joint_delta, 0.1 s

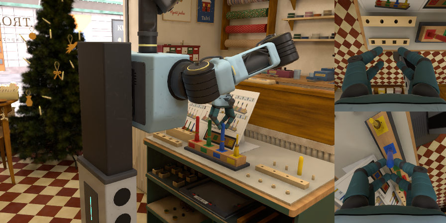R joints 111 19 -111 105 -74 72 102, 406 -17 156, 0 0 -100, -92 38 0, 11, tips 19 -13 130, 19 14 131, -19 7 128, -19 -6 128. L joints 117 77 -111 128 -82 90 -40, 371 282 195, 0 -1 -100, 0 -100 1, 30, tips 18 23 131, 19 -23 131, -19 -23 131, -19 23 131. Torso joints 690. Base. Camera -482 -801 481, 59 77 -23, 79 -61 1

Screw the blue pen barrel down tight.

R524501470490524481842489t500507497i500487495m500495498r500504498 L500500500500500499500499t500501500i500500500m500500500r500500500
